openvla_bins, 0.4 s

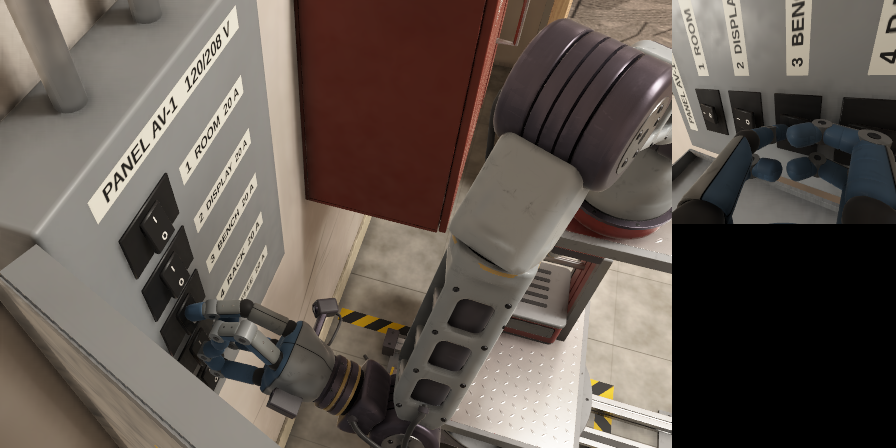R -143 96 654, -88 -47 -12, -36 47 80, 0, tips 0 -1 147, 18 11 108, -18 11 108, -18 -11 108. Camera 1872, 0 -62 -79

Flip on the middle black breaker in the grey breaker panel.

145 132 124 128 128 128 0 128 128 128 128 128 128 128 128 128 128 128 128
